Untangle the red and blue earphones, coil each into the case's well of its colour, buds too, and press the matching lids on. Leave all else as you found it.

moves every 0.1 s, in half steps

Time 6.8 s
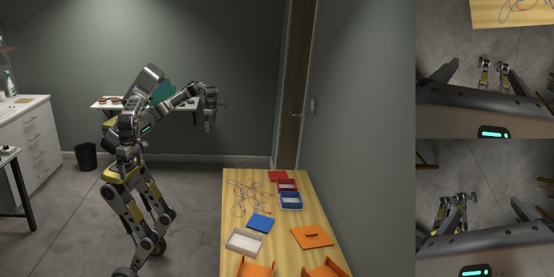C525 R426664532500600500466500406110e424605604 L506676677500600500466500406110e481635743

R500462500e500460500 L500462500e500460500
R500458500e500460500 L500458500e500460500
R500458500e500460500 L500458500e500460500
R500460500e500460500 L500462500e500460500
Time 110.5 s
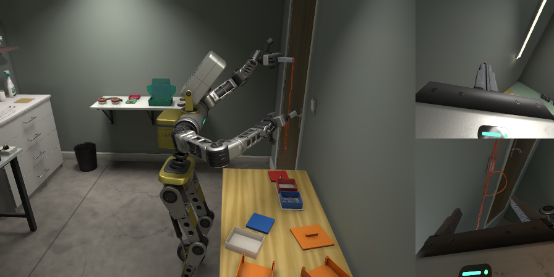C525 R598636620564496577431543559110e513642525 L602570625569492428428500431000e551615723

R499502502
hold
hold
hold
R507498509
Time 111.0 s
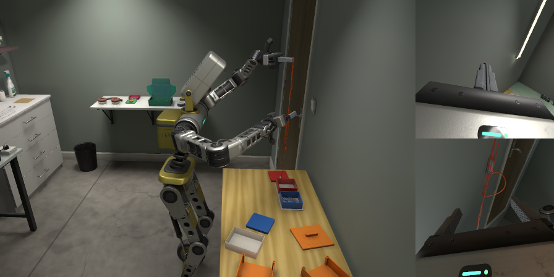C525 R598636620564496577431542559110e513641525 L602570625569492428428500431000e551615723

R516498516500500500500e518484513
R523500528
R529500533500498500500e535492528
R533498535e539506528
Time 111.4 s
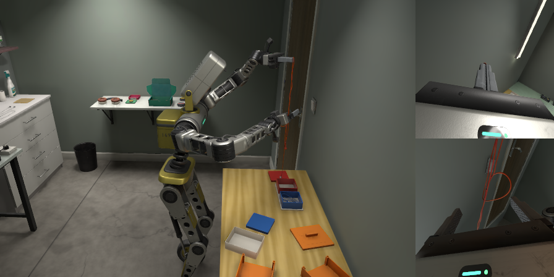C525 R603636626563496578430542558110e518638530 L602570625569492428428500431000e551615723

R532500533e538506530
R525498529e530504524
R518498520496500495500e522506518 L499500502502500501500
R511498509472502465500e512506507 L500498500505504503500
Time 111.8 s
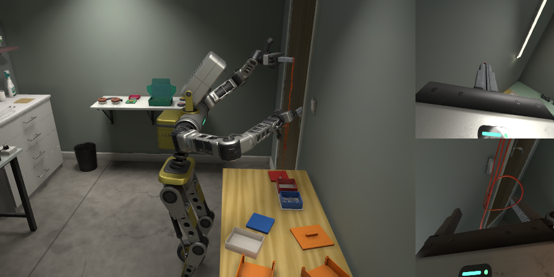C525 R608635632562497578432548556110e525640535 L602570626569493428427500431000e550615723

R503500502447504432460 L500500500510506506500
R500502500435504417500e499480502 L500502500513508510500
R500500500434504415460e493462500 L498500499513508510500
R498498499432504414483e497468505 L497502501511508509500
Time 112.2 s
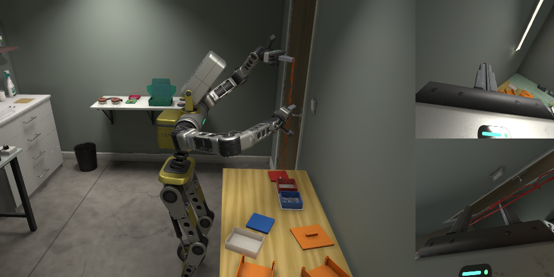C525 R608635632562496578479596521055e525637536 L602570625564504424424501436000e550613721

R500500500431504415500e496478502 L497506501512508507500
R500500500436504420497 L501516498512506507500
R499500502441502423490e505534496 L499524497511506509500
R499500502440504421500 L499532497511508509500
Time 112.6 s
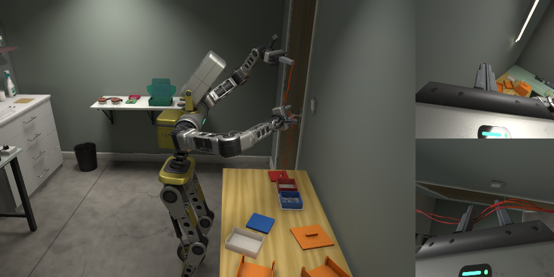C525 R608635632562496579538589474045e525637536 L602574625560515421420502440000e550613720

R501502498437506419510 L500538496513508510500
R501500498433504416500 L503544495513508510500
R498498499432504414497 L500546496514508508500
R500500500432504414490 L502548497512508507500e505508503
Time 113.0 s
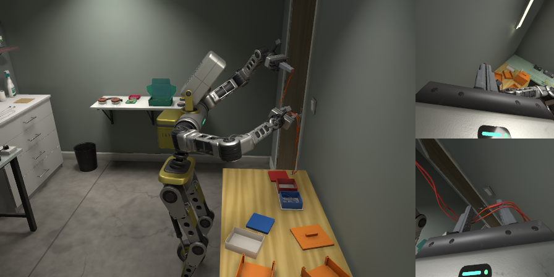C525 R608636632562496578576528441044e525641535 L602583624553526420416502445000e552615719

R500500500433504416500 L504550493511508509500
R500500500433504416510 L506548494513508510500
R499500502434504415500 L505546496513506510500
R500500500434504415500 L506542494513506510500
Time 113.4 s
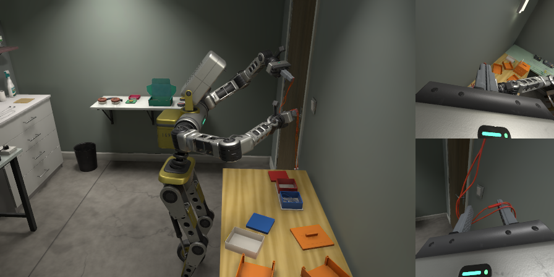C525 R608635632562496578570459442054e525641535 L603593623548536420414501449000e554617719

R500500500433504416500 L504536493514508508500
R500500500431504415500 L504528493514508508500
R500500500432504414500 L505522496511508509500
R500500500434504415500 L504520498508506507500
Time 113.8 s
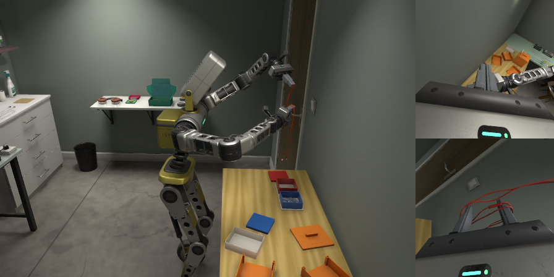C525 R608636632562496578515403483054e525641535 L604600621539547421411500455000e555618715

R500500500433504416500 L502520501
R500500500433504416500 L499526502
R499500502434504415500 L501534503
R500500500434504415500 L503542502
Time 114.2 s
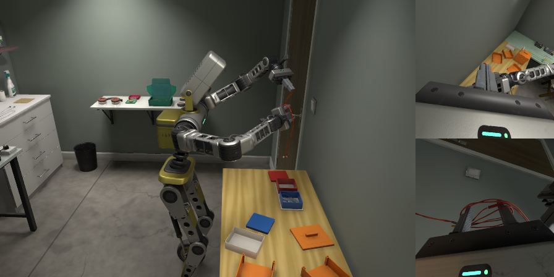C525 R608636632562496578455417532054e525641535 L605606622539548421410500456000e556621717

R500500500433504416500 L502546501e501518522
R500500500431504415500 L499550502
R500498500432504414500 L499552502
R500500500434502415500 L502552501
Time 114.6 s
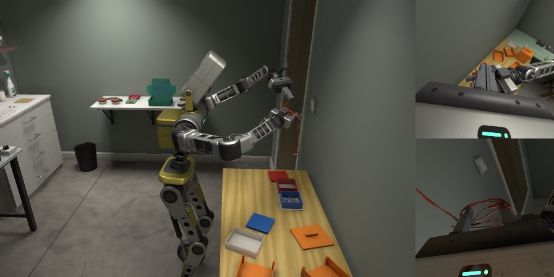C525 R608635632562496578424474560054e525640535 L605616622539548421410500456000e557626721

R500502500433504416500 L503550502
R500500500433504416500 L502528501
R499500502434502415500 L499500502
R500504500434504415500 L485488510
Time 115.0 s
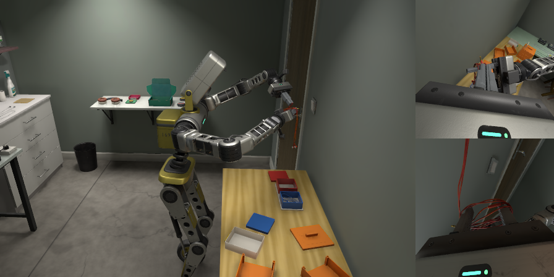C525 R609635631562495578440560552053e525641535 L604623623539549422410500456000e557630723

R498506503431504415500 L471490522498500499516
R495506509430502417500 L460496532
R497508505430504417500 L459506534e478500545
R500510500431504415500e500494500 L462518529e476506544
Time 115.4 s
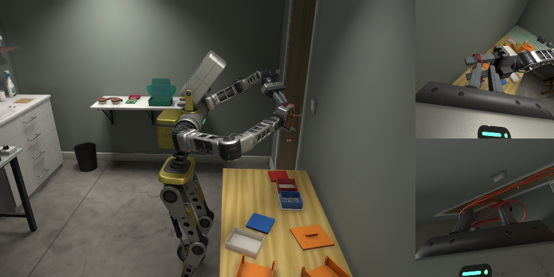C525 R608635632562496578486598516054e525640535 L598624628539549422410500455016e554630731

R500506500432504414500e498476503 L466526526
R501508498435504417500e494458506 L474520524
R500504500438504424500e500496500 L481502524
R501506498440504425500e506538497 L478484529
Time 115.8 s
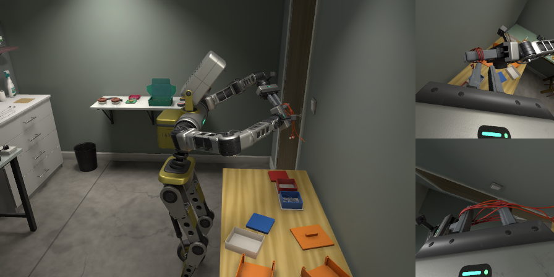C525 R607634633561496579551578464053e525636536 L592628634539549422411500455017e550633738

R506512494436506420500 L471472541
R510516492432508418500 L463462550
R500498500434504415500 L466474554
R499498502446502431500 L470478547
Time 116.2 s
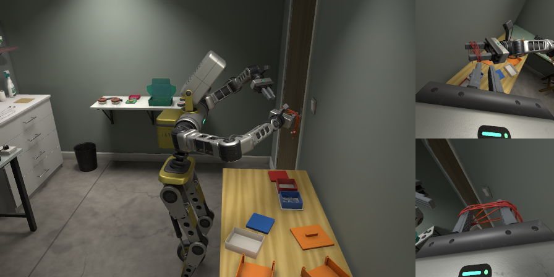C525 R608635632562496578578512438054e526641535 L585622645539548421410500455016e544633746

R500500500472502465500 L477484535
L487490522
R501500498500500500500 L494496510
hold
